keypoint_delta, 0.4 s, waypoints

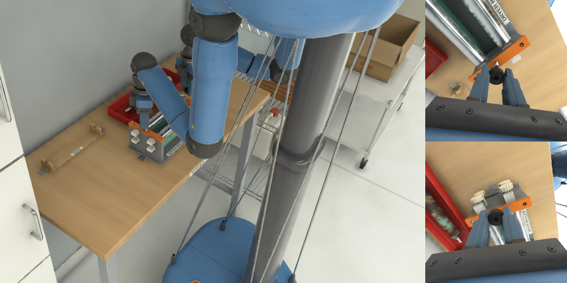R 4 1021 1361, 0 100 0, 71 0 -71, 26. L -132 1020 1168, 0 100 0, 12 0 -99, 26. Base. Camera 1992, 6 68 73, 100 -9 0

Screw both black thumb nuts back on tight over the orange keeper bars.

R492502492503500489493500508 L507504502499500509499500490 B500500500
